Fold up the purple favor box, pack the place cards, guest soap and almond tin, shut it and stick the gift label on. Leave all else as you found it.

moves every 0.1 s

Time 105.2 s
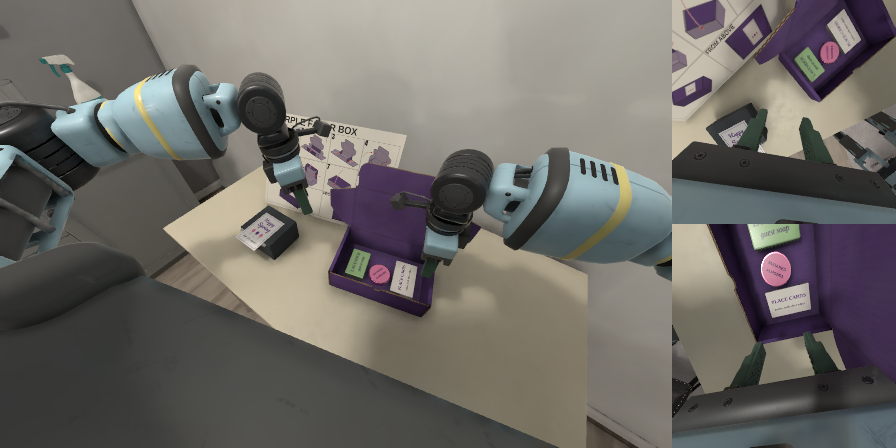C549 R550605312508600497534500594054e607544267 L484588341520598500526494404046e400541317 E520550

R546476479504500512500 L506488517503529495500
R545477479504500512496e546494447 L507490517502529495500
R546474486504500512500 L509491517503529494500
R543471499504500513496 L512494516503527495500
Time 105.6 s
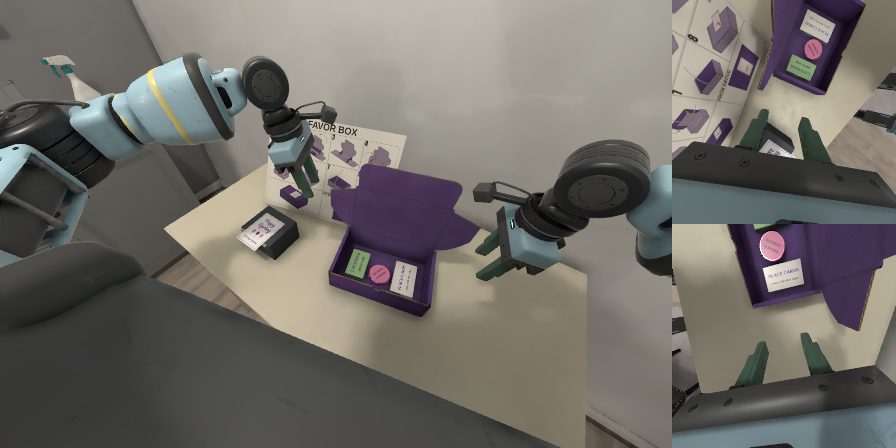C549 R573593304487599505534500594042e628541245 L488583349528596492477498403043e404542319 E520550

R533471519505500514500 L525500521502518497500
R521473539505500513500 L536505524501508498497
R504488550502500508500 L526506516
R491501551501500503500e477499538 L509503506
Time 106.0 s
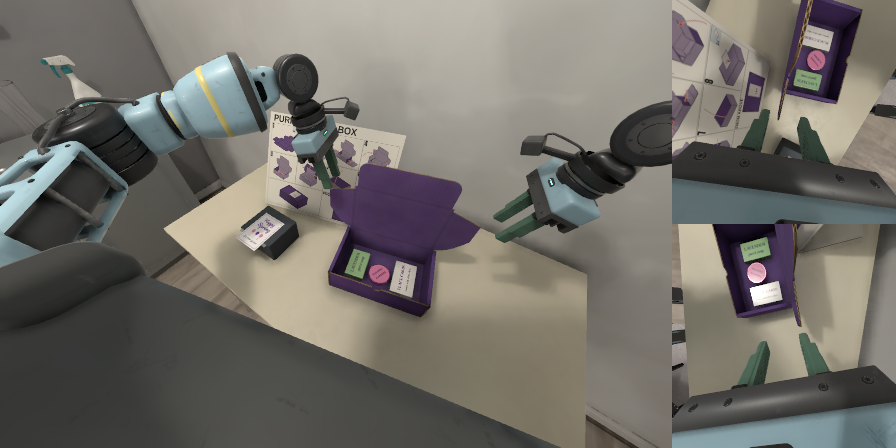C549 R579585321471595510534501594042e628541243 L499585356529595489465500406040e416543324 E520550

R489504531 Le499497500
R495501510501501499497
R500500501501501499497 L501498499
R501502499500500500500
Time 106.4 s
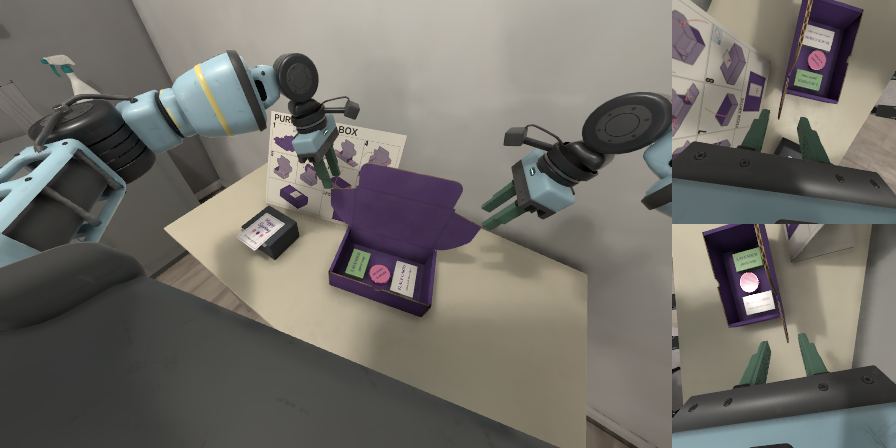C549 R578585327471595511535500594039e624541250 L499584357529595490465500406040e417542324 E520550

R499501500
hold
hold
hold
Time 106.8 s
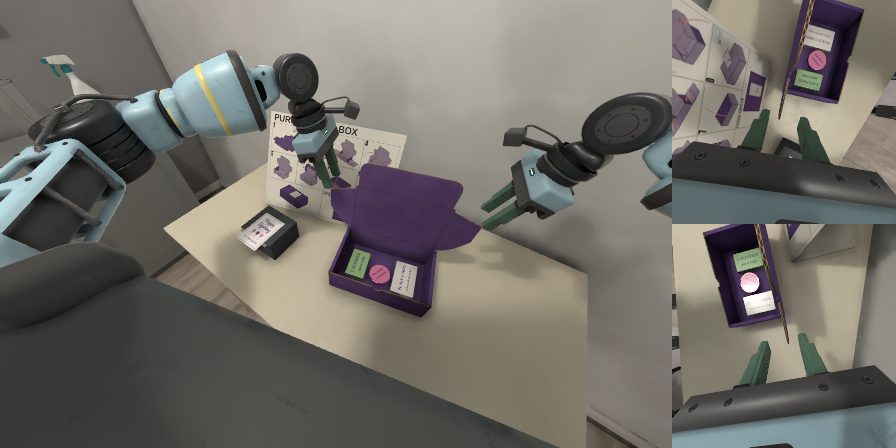C549 R577585326471595511535500594039e624541250 L499584357529595490466500406040e417542324 E520550

hold
R496512500501500499491 L503512498501500500490
R492523500502500499475 L506523495502500499474
R491528501 L507528494
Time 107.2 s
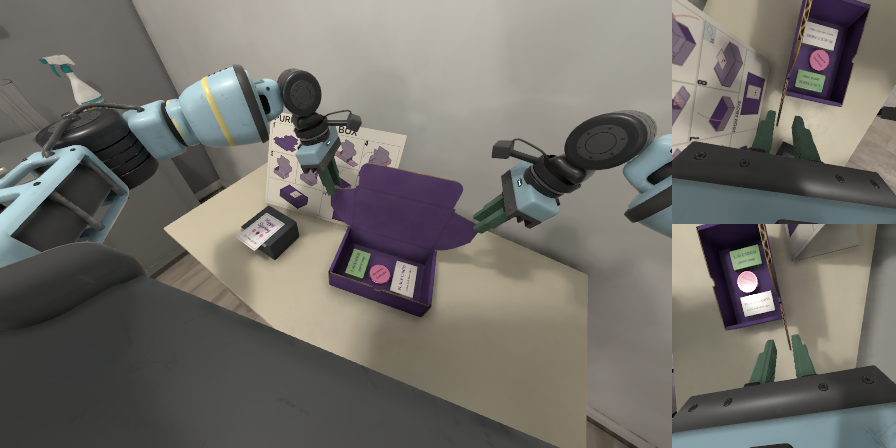C549 R576590326472595512535498594023e624543250 L500590355530595491465502406024e417545324 E520550

R492525502501500500477 L507525497501500500476
R493521501 L506521496
hold
hold
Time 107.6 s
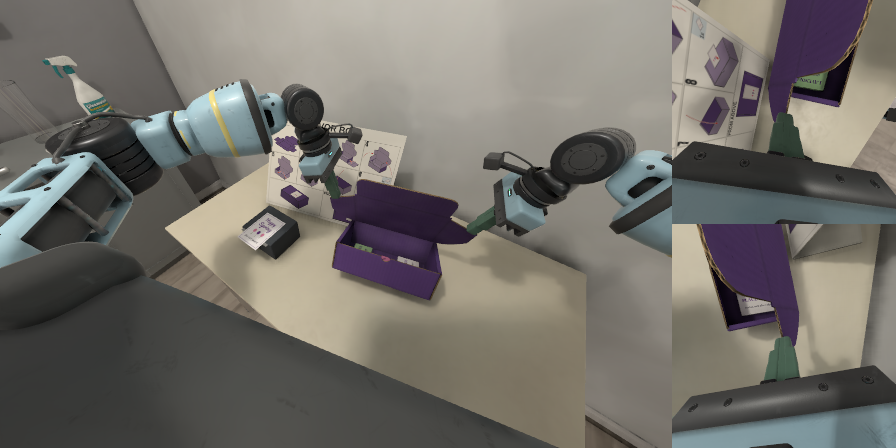C549 R574596327472595513535497594000e624546250 L501596355529595492466503406000e417547324 E520550

R496508504499502500500 L506507501499499500500
R495500496500512500500 L501500494500488499500
R493499490500523501500 L499499488500477499500e489496497
R493501491500528502500 L499500489499472499500e487495496
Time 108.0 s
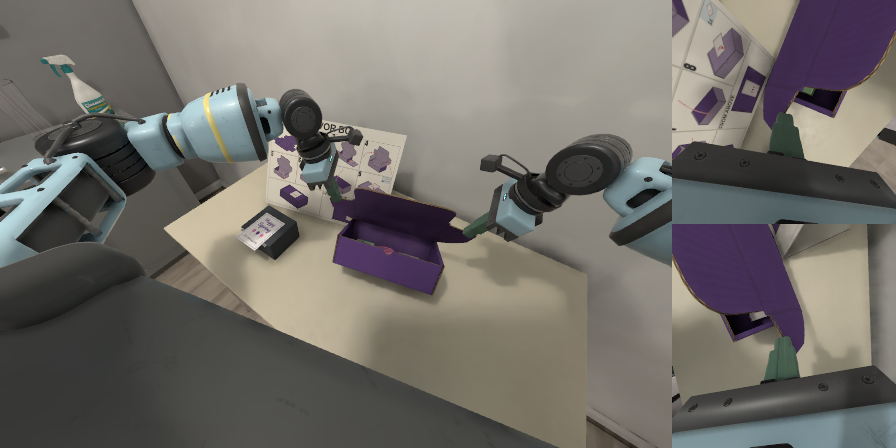C549 R573597325476595519556498583000e626546249 L501596352531595499488503401000e415547324 E520550

R493502493500529502500 L501501490499471499500
R492502494500529501500e503495496 L502502490499471499500
R490502494500529501500 L503502490499472499500
R489501495500529501500 L504501490499472499500
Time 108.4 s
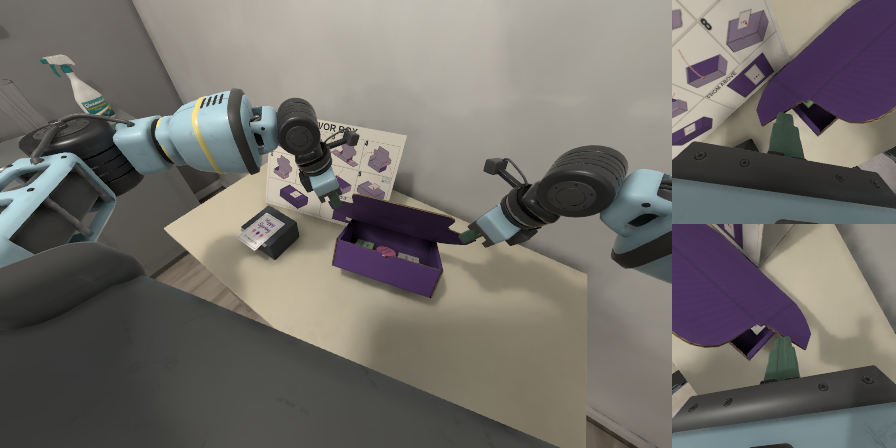C549 R569597322486595528586498551000e627545247 L502596348530595512532502405000e411547322 E520550

R488501496500528502500 L506501490499471499500
R488502498500528502500 L507501490499471499500
R488502498500528501500e491498513 L508501491499472499500e513497504
R487502499500529501500e488497515 L509501492500472499500e517496506
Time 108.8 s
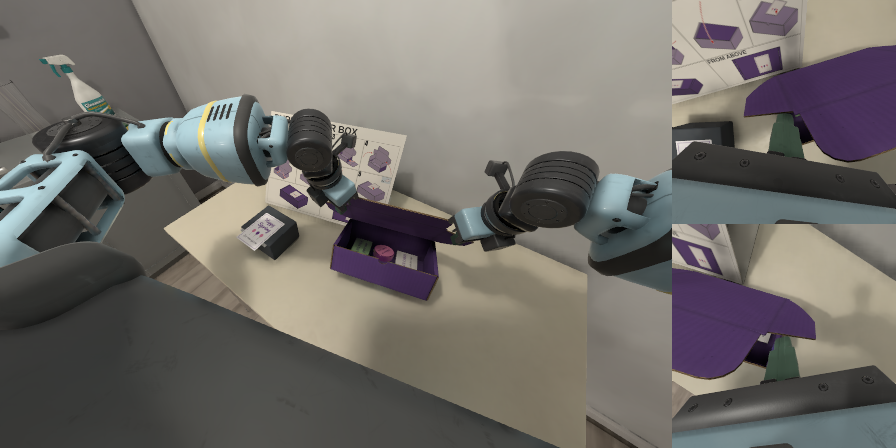C549 R565597320498595533599498510000e624544250 L504597344523594523569501428000e415546323 E520550

R488502500501529501500e486499517 L509500493500471499500
R488503501501529501500e485501518 L510501493500471499500
R488502502502529501500 L510502494501471499500
R488502502503529501500 L510503494502471498500
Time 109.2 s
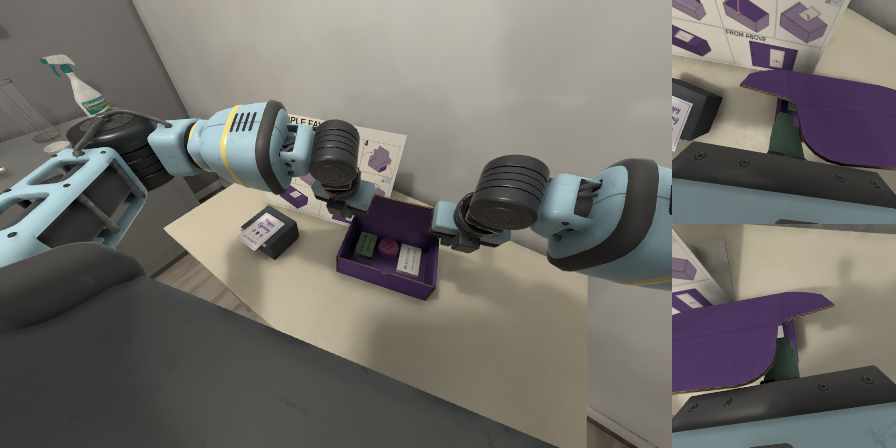C549 R559598321512594533594500466000e618544258 L509596340513594533593500464000e424546325 E520550

R488502501505526500500 L509503493504473497500
R490506494511516497500 L503508488510483495500
R492510486518506494500e499507500 L496512485518494493500
R494514482523500492500e501510498 L493514484523500492500
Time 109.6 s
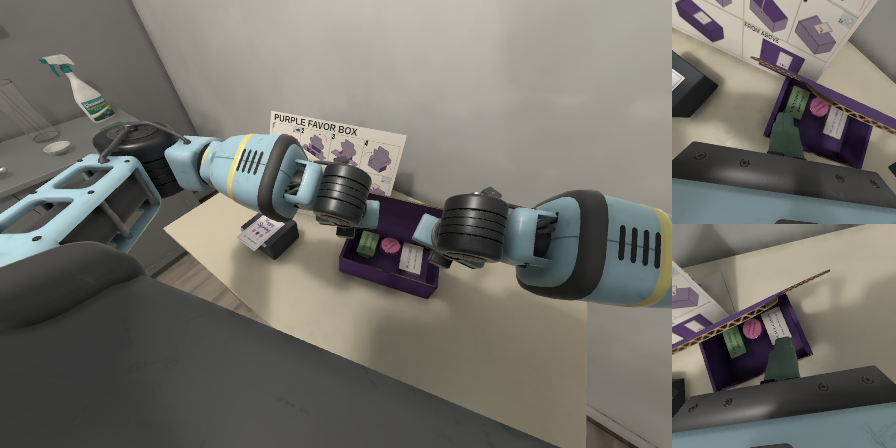C549 R555601317525584548586504448000e613547262 L509600335513583554599496483000e429550326 E520550

R494516484525498490500 L493516484524502491500
R497518490522496490500 L494517490523503492500e498519497
R499515497519495491500 L496514499521504494500e499515497
R502516500517495491500 L497515503520505496500e499516497
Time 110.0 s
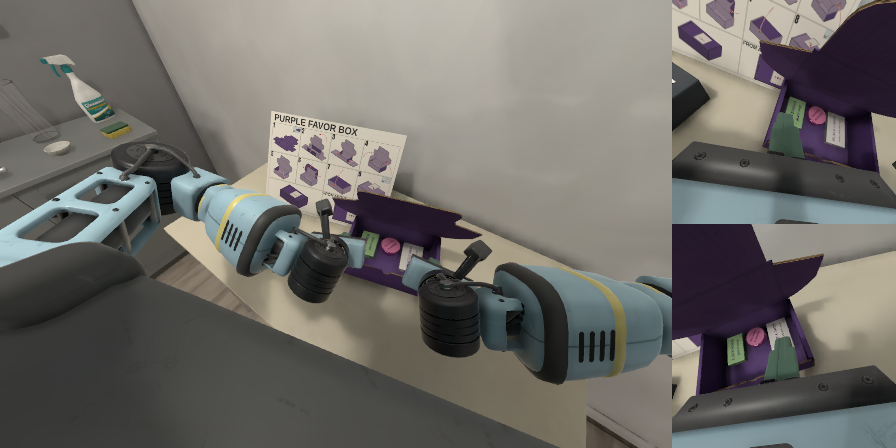C549 R554608313532560574589507456000e612554263 L507607332524559577597492476000e427557324 E520550

R503515503516496490500 L498516505519504497500e500517497
R503514505515497491500 L498515507517504497500e501515496
R503514506514497491500 L498514507516503497500e501514496
R503513504512497492500 L498512506514503498500e503513497
